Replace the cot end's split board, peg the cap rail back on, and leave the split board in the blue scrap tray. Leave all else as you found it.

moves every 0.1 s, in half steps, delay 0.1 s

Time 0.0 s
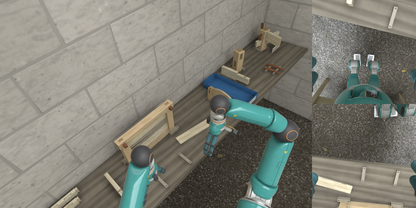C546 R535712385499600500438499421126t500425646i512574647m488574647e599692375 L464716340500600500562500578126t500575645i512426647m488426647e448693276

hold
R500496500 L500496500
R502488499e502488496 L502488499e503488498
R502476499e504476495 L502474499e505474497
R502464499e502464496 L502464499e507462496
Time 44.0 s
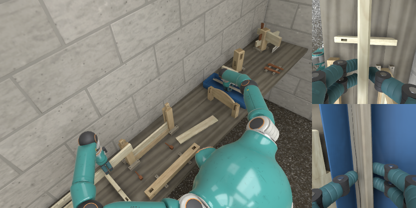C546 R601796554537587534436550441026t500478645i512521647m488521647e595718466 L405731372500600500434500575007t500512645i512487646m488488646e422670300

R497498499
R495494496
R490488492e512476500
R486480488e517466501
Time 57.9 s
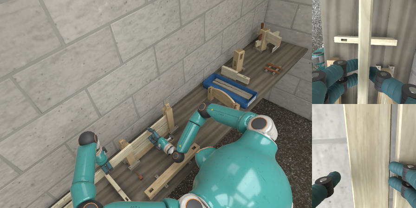C546 R451770444433501575501600500067t500458646i512542647m488542647e535731446 L405731372500600500434500575007t500512645i512488646m488488646e422670300

R502506496m500497500 L507500508
R504504495i500498500e496498498 L518500522
R508500493498500501500i500498499e498496501 L531502540
R520492486496500498500i500499500m500499500e505492509 L544504558t500489495i500509496
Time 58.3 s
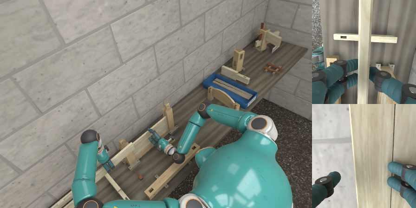C546 R452771443433501575501600500065t500458646i512540647m488540647e534731446 L408731377500600500434500575007t500512645i512488646m488488646e422670304

R535482481490500492500e514482520 L554506570
R551458484480500482500i500501500m500501500 L560504576
R564438490470500474500 L562504577t500488495m500511495
R573426498461500465500 L562504577e517490576
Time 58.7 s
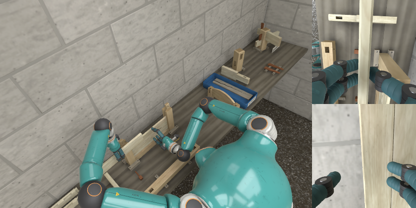C546 R462763440435520573513598486065t500458646i512541646m488540647e540722453 L420732393500600500434500575007t500512645i512488646m488488646e423669318

R576422503456500461500 L561506578e521492578
R575424509454500458500 L560504576e525496576
R573426512453500456500 L558506575
R569424515451500457500 L558504575
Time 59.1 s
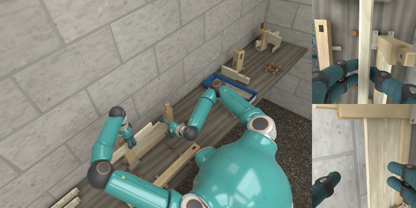C546 R478748442447560560541580456065t500458646i512541646m488541647e557703464 L433733410500600500434500575007t500512645i512488646m488488646e428668335

R568428516451500457500 L558508575
R554430521451500457500 L558506575
R537432527452500459500 L560504576
R507438535454500462500 L557506576
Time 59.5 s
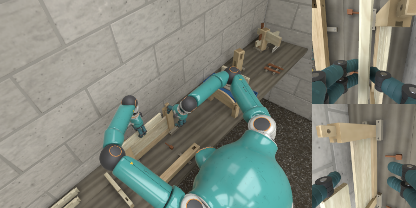C546 R491734446472590532561543433065t500458646i512541646m488541647e571689466 L446735426500600500434500575007t500512645i512488646m488488646e436670352

R482446544458500465500 L554506570
R458456546463500469500 L542504554
R441466545471500475500e417482475 L527500537
R445478537480500482500e427474471 L514500520
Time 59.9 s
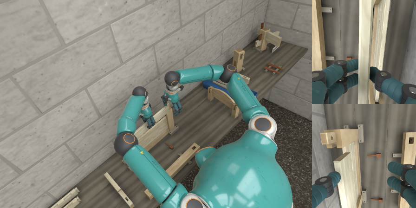C546 R483724454494600506567508426065t500458646i512541646m488541647e559685462 L455736438500600499434501575007t500512645i512488646m488488646e445673364

R463484527488500488500e448478475 L506500506
R481492516494500494500e473490486
hold
hold
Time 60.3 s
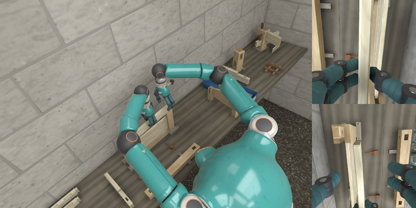C546 R478722458500600499568499426065t500458646i512541646m488541647e551682458 L456736439500600500434500575007t500512645i512488646m488488646e446674365

hold
R497504502t500502500i500498500m500498500
R495514503t500505500i500495500m500495500
R494526506
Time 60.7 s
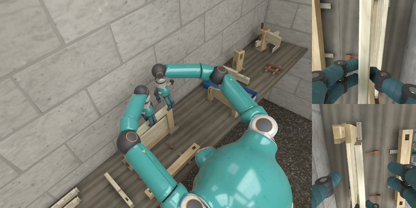C546 R478724458500600500568500426062t500460646i512539646m488539647e551683458 L456736439500600500434500575007t500512645i512488646m488488646e446673365

R493536509t500505500i500495500m500495500
R493540509500498500500t500505500i500495500m500495500
R492540507t500505500i500495500m500495500 L498498504
R492534507t500505500i500495500m500495500 L494498506
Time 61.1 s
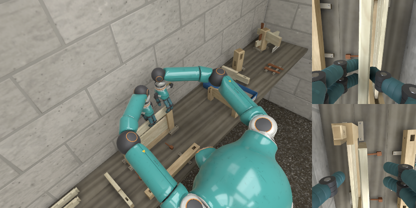C546 R476732460500600499568500427050t500466646i512534646m488533647e550687459 L456736439500600500434500575007t500512645i512488646m488488646e446674365

R492524510t500505500i500495500m500495500 L493500509500502500500
R491514512t500505500i500495500m500495500 L491500512
R488508514t500505500i500495500m500495500 L488500514
R484502516t500505500i500495500m500495500 L485500518
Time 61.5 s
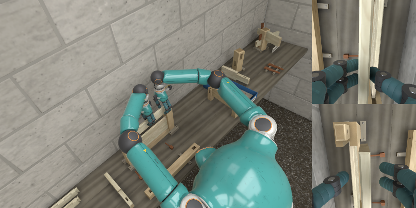C546 R474736462500600499568500427039t500472646i512528646m488528647e548689459 L454736442500600500435500576007t500512645i512488646m488488646e448675367

R484500516498502501500t500505500i500495500m500495500 L483500519499502503500
R485502518t500505500i500495500m500495500 L483500519
R485506518t500505500i500495500m500495500 L483504519
R486514515t500505500i500495500m500495500 L487514517
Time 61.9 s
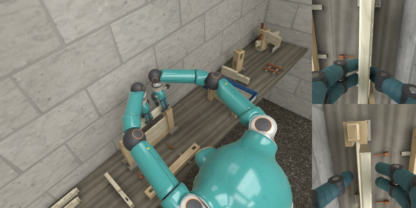C546 R471736466500600498568499426027t500478646i512522646m488522647e544690457 L450736446499600499435500576007t500512645i512488646m488488646e452679371

R488520512t500505500i500495500m500495500 L490520511
R492520507t500505500i500495500m500495500 L492518507
R497514502t500505500i500495500m500495500 L498512504
R499508503t500505500i500495500m500495500 L499510503
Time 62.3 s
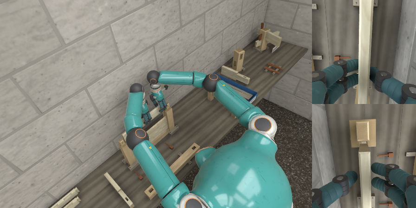C546 R469740468500600499568499426016t500484646i512517646m488516647e543692456 L448740448499600499435500576007t500512645i512488646m488488646e453682373

R501506502t500505500i500495500m500495500 L500508500
R500504500t500504500i500495500m500495500
Rt500501500i500499500m500499500 L500500500
Rt500508496i500495497m500494497
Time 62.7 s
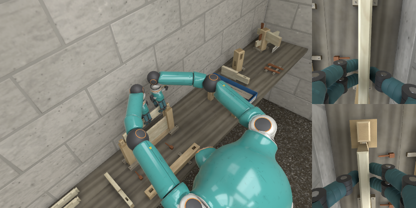C546 R469741468499600499568499426009t500487646i512513647m488513647e543692456 L448741448499600499435500576007t500512645i512488646m488489646e453682373

Rt500515492i500490495m500489494
Rm500489495
R502502499500502500500t500514493i500489496m500488495 L500502500499502498500
R501504497502502499500t500516492i500487495m500486494 L500504500501502497500
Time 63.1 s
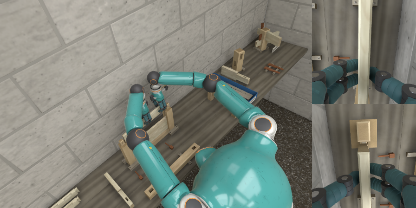C546 R469741468499600499567499426007t500489645i512513646m488512646e543692456 L448741448500600499436500576007t500512645i512488646m488489646e453682374

R502504499t500517491i500486494m500485494 L502506499
R501506497 L499506498
R500510500 L500508500
R500514500 L500512500
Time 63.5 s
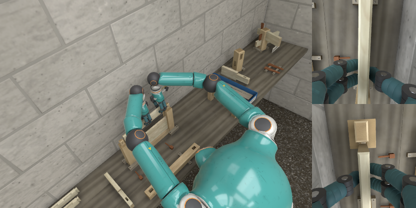C546 R469743467500600499567500426006t500489645i512512646m488512646e543693457 L448743448500600500436500577007t500512645i512488646m488488646e452683373

R500520500 L500520500
R500526500e501506502 L500526500
R500536500e502512503 L500538500
R500544500e502520503 L500546500
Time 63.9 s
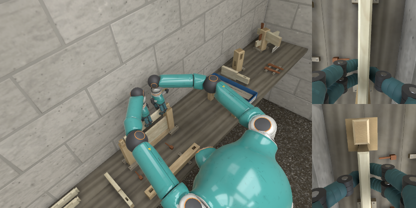C546 R469748467500600500567500426006t500489645i512512646m488512646e543695457 L448749448500600500436500577007t500512645i512488646m488488646e451686373

R500548500e500524504 L500546500
R500538500 L500536500
R500528500 L500526500
R500516500 L500516500
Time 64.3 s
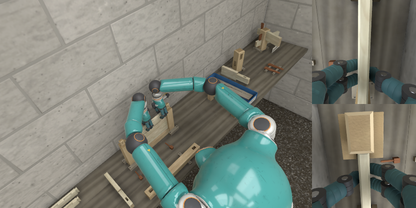C546 R469757468500600499567500426006t500489645i512512646m488512646e544700458 L448757448500600500436500577007t500512645i512488646m488488646e450690374

hold
hold
R500500500 L500502500
hold
Rt500513494i500490496m500489496 Lt500490496i500507498m500509497
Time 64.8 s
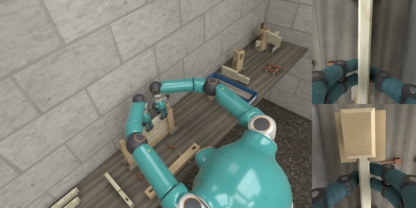C546 R469758467500600499567500426007t500488645i512512646m488512646e544700458 L448758448500600500436500577008t500512645i512487646m488488646e450690374

R500500500t500505498i500496499m500496499 L500504500t500497499i500502499m500503499
R500502500t500499500i500501500m500501500 Lt500501500i500499500m500499500
Rt500498500i500502500m500502500 Lt500502500i500498500m500498500
Rt500497500i500503500m500503500 Lt500503500i500497500m500497500
Rt500496500i500504500m500504500 L500502500t500504500i500496500m500496500
Rt500487500i500512500m500512500 Lt500513500i500488500m500488500
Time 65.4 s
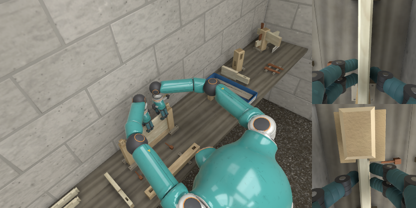C546 R469758467500600499567500426014t500485645i512516646m488515646e544700458 L448759448500600500436501577014t500516645i512484646m488485647e450691374

Rt500480500i500520500m500519500 Lt500520500i500480501m500481500
R500498500t500474500i500526500m500525500 L500496500t500525500i500474501m500475500
R500488500t500477500i500522500m500523500 L500488500t500522500i500477500m500477500
R500474500 L500476500m500484500
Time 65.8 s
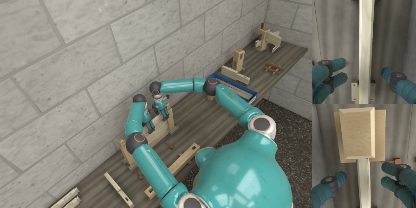C546 R469757467500600499567500426063t500459645i512540646m488539647e544700458 L448758448500600500436500577063t500541646i512460647m488461647e450690374

R501456497i500507500 L499456498
R506446494 L500442496
R515450479 L503442482i500499500
R527466463 L510458462t500501500e472452465
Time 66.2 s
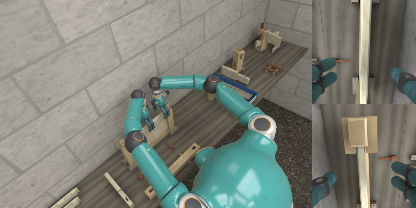C546 R471747466500600500567500426077t500452645i512546646m488547647e545695458 L449747446500600500436500577077t500547646i512453646m488453647e449684371

R543486444 L510478436e453448444
R555504428 L514496415
R558522421e550502521 L516512402499500498500
R557532424e544506518 L518518401
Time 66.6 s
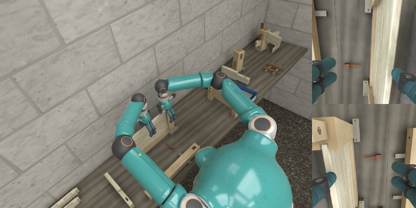C546 R481747452500600500567500426077t500452645i512546646m488547647e556694463 L452745429500600500436500577078t500548646i512453646m488453647e438674357

R555544428e536516513 L516528402
R551554433e529522510 L514536406
R547564435 L511546409
R544572437 L508558412497498499500
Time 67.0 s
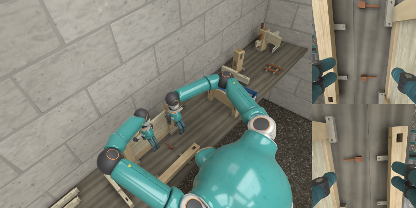C546 R493758437500600500567500426077t500452645i512546646m488547647e562698465 L455753409500600500436500577078t500548646i512453646m488453647e429671342

R543574439 L505562415
R544574441 L505566415
R539566444 L506566417
R532556453 L506564420500498500500
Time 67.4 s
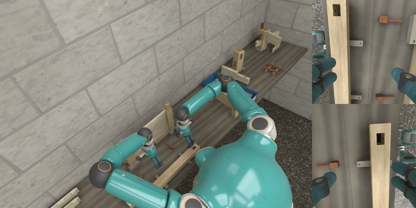C546 R502774424500600500567500426077t500452645i512546646m488547647e564707466 L456767391500600500435500576078t500548646i512453646m488453647e423675332

R523540468500498500500 L504560425e484516465
R513524483 L504554432e488516472
R505510492 L502538452
L501526471
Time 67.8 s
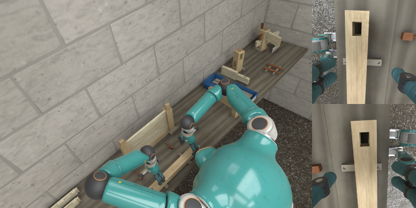C546 R505780419500600500568500426077t500452645i512546646m488547647e564711465 L457778377500600500434500575078t500548646i512453647m488453647e421678326

R500500500 L502510487
hold
hold
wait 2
R500510500t500505500i500495500m500496500 L498510501t500496500i500504500m500504500
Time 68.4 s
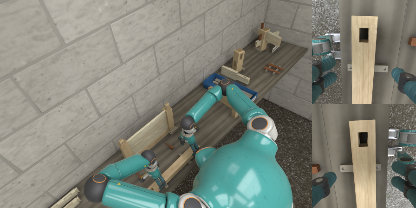C546 R505780419500600500568500426077t500452645i512546646m488547647e564711465 L457779375500600500434500575078t500548646i512453647m488453647e420679325

R500520500t500506500m500495500 L500522500500498500500t500495500i500505500m500505500
R500538500i500495500m500495500 L501538497i500505500
R497548499t500505500i500495500m500495500 L501548497i500505500m500505500
R497550499t500505500i500495500m500495500 L499550498t500496500i500505500m500505500
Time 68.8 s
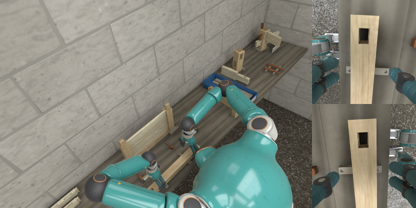C546 R505786419500600500568500426067t500457645i512542646m488542647e564715465 L457785375500600500434500575069t500544646i512457646m488458647e419684328

R498542501t500505500i500495500m500495500 L500542500t500496500i500505500m500505500e500524519
R500532500t500505500i500495500m500495500 L500530500t500496500i500505500m500505500
R500520500t500505500i500495500m500495500 L500520500t500495500i500505500m500505500
R500508500t500505500i500495500m500495500 Lt500495500i500505500m500505500
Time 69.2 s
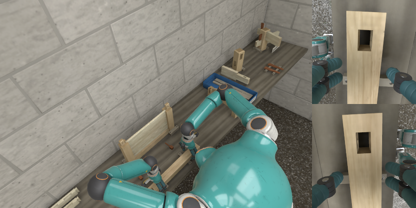C546 R505794419500600500568500426056t500463645i512536646m488537647e563720464 L457793375500600500434500575059t500540646i512463647m488463647e419689330

Rt500505500i500495500m500495500 Lt500495500i500505500m500505500
Rt500505500i500495500m500495500 L500500500t500495500i500505500m500505500
R500500500t500505500i500495500m500495500 Lt500495500i500505500m500505500
Rt500505500i500495500m500495500 Lt500495500i500505500m500506500
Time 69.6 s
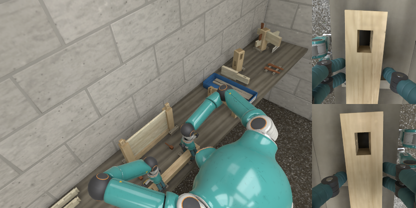C546 R505795419500600500568500426045t500469645i512531647m488531647e563720464 L457794375500600500434500575048t500534646i512468647m488469647e419689330

Rt500505500i500501500m500495500 Lt500494500i500505500m500506500
Rt500504499i500497499m500497499 Lt500494500i500505500m500506500
Rt500514496i500489497m500490497 Lt500495499i500503500m500504499
R500498500t500522492i500481495m500482495 L500498500t500485495i500510497m500511496
R500492500t500525490i500479494m500480494 L500494500t500476491i500517495m500518494
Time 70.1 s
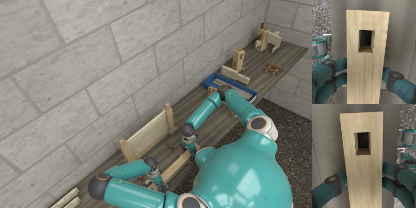C546 R505795419500600500568500426039t500472645i512529646m488529646e563720464 L457794375500600500434500575041t500530646i512472647m488472647e419689330

R500476500t500525490i500479494m500479494 L500478500t500474489i500520493m500521493
R500458500 L500458500t500474490i500521493m500522493
R498436501 L501436502
R499420503 L499418503
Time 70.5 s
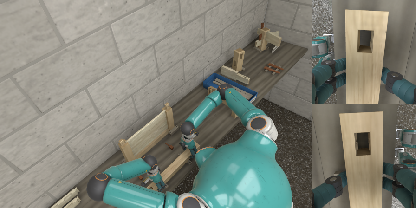C546 R505788419500600500568500426038t500473645i512528646m488528646e564715465 L457788375500600500434500575038t500528645i512473646m488473647e419684327

R494412510 L494410513e510442473
R489412521e503440505 L490412522e514448480
R480416533e504442502 L481416535e513458487
R473416544 L474416546e515462494
